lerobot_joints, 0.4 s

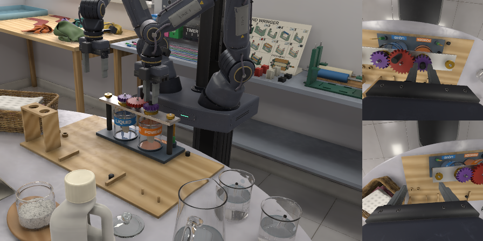R joints 11 11 24 111 -26 66 25, 383 -207 972, 0 0 -100, 0 100 0, 85. L joints -34 26 -5 109 -18 57 41, 381 58 932, 0 0 -100, 0 100 0, 25. Torso joints 462. Base. Camera 1292 822 1385, -75 -52 -41, -59 81 5
{"right_j1.pos": 10.9, "right_j2.pos": 10.6, "right_j3.pos": 23.8, "right_j4.pos": 110.9, "right_j5.pos": -26.2, "right_j6.pos": 66.3, "right_j7.pos": 24.6, "right_grip.pos": 77, "left_j1.pos": -33.7, "left_j2.pos": 25.5, "left_j3.pos": -4.7, "left_j4.pos": 109.2, "left_j5.pos": -18.5, "left_j6.pos": 56.7, "left_j7.pos": 40.8, "left_grip.pos": 23, "t1.pos": 461.6, "forward.pos": 0.0, "left.pos": 0.0, "turn_left.pos": 0.0}

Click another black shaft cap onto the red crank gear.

{"right_j1.pos": 13.7, "right_j2.pos": 9.1, "right_j3.pos": 22.1, "right_j4.pos": 110.7, "right_j5.pos": -25.6, "right_j6.pos": 66.1, "right_j7.pos": 20.1, "right_grip.pos": 77, "left_j1.pos": -26.9, "left_j2.pos": 29.0, "left_j3.pos": -0.5, "left_j4.pos": 97.4, "left_j5.pos": -19.5, "left_j6.pos": 64.0, "left_j7.pos": 14.9, "left_grip.pos": 26, "t1.pos": 461.6, "forward.pos": 0.1, "left.pos": -0.2, "turn_left.pos": 0.0}
